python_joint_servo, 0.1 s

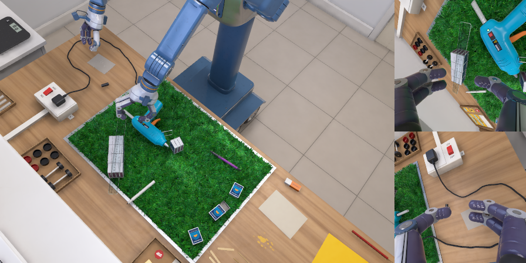R joints 147 7 117 52 -1 52, 586 -234 125, 48 7 -88, -27 -94 -22, 29, tips 0 -24 129, 12 22 131, -12 22 130. L joints 135 -11 87 27 -19 -53, 702 133 146, 47 -10 -87, -66 61 -43, 46, tips 0 33 130, 12 -31 131, -12 -31 131. Torso joints 653. Camera 1082 637 1141, -44 -27 -86, -66 74 10
right.servo_j([2.563, 0.128, 2.042, 0.902, -0.017, 0.906])
right.gripper.move(0.029)
right.move_thumb(0.000, -0.024, 0.129)
right.move_index(0.012, 0.022, 0.131)
right.move_middle(-0.012, 0.022, 0.130)
left.servo_j([2.362, -0.188, 1.523, 0.471, -0.334, -0.926])
left.gripper.move(0.046)
left.move_thumb(0.000, 0.033, 0.130)
left.move_index(0.012, -0.031, 0.131)
left.move_middle(-0.012, -0.031, 0.131)
torso.move(0.653)

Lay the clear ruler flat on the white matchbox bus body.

right.servo_j([2.562, 0.127, 2.039, 0.903, -0.019, 0.906])
right.move_thumb(0.000, -0.024, 0.130)
right.move_index(0.012, 0.022, 0.130)
left.servo_j([2.380, -0.200, 1.550, 0.469, -0.308, -0.918])
left.move_thumb(0.000, 0.032, 0.130)
